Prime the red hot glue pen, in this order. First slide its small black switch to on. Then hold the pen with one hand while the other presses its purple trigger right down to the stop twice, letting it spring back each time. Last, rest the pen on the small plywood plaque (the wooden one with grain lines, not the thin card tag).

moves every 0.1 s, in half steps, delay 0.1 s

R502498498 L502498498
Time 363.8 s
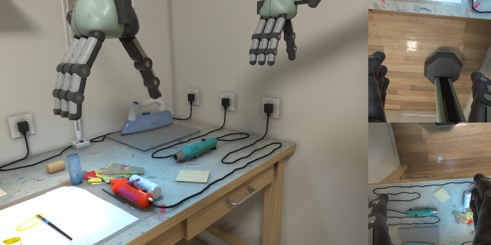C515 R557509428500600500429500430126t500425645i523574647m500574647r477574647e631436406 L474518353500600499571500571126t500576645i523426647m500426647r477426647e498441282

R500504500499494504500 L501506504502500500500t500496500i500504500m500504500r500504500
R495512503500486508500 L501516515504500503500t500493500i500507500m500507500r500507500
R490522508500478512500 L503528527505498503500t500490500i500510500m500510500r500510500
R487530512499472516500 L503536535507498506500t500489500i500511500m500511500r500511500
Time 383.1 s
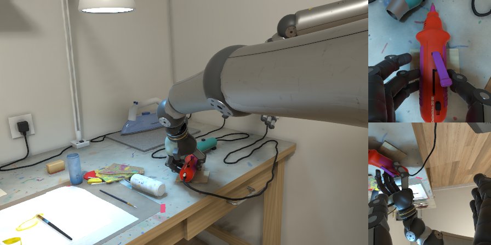C515 R543553451455578456566496425126t500424645i523574647m500574647r477574647e641478436 L499593456515586549596499472035t500533646i523465647m500480644r477482643e520513348

L504496493500500500500
hold
L502498492
L500500490502500502500
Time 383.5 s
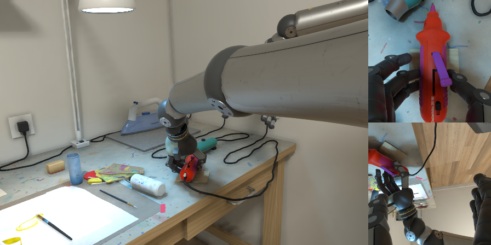C515 R543553451455578456566496425126t500424645i523574647m500574647r477574647e641478436 L500593456515586549596499472035t500533646i523465647m500480644r477482643e520513348

L502504490
L502504490504498501500e485494493
Re491510502 L502504490e485494493
L500502492
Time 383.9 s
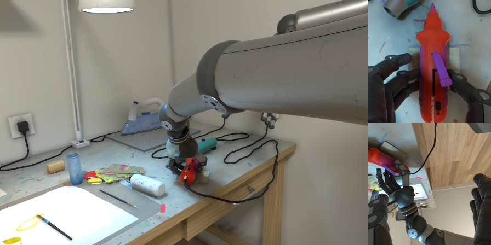C515 R543553451455578456566496425126t500424645i523574647m500574647r477574647e641478436 L500595456513585551596501473035t500533646i523465647m500480644r477482643e517511347

R500498498 L502504492
L503502495
L501502494
L501496494
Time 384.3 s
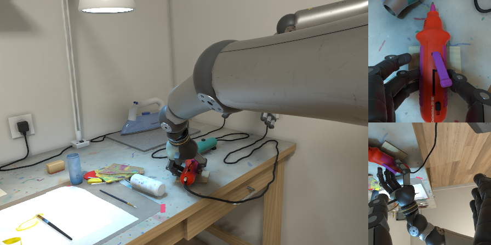C515 R543552451455578456566496425126t500424645i523574647m500574647r477574647e641479436 L500596455513585551596501473035t500533646i523465647m500480644r477482643e516511346

hold
hold
hold
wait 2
Lt500492498i500494500m500502499r500501499
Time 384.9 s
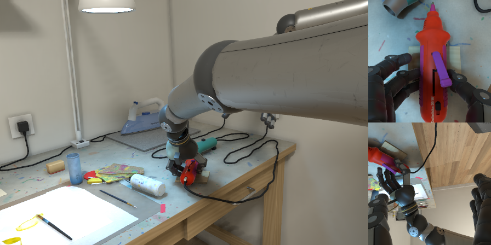C515 R543553451455578456566496425126t500424645i523574647m500574647r477574647e641479436 L500596455514585551596501473035t500533646i523465647m500480644r477482643e516511346

Lt500518499m500487501r500487501
Lt500527497
Lt500529497m500486500r500487500
Lt500510498m500485500r500485500
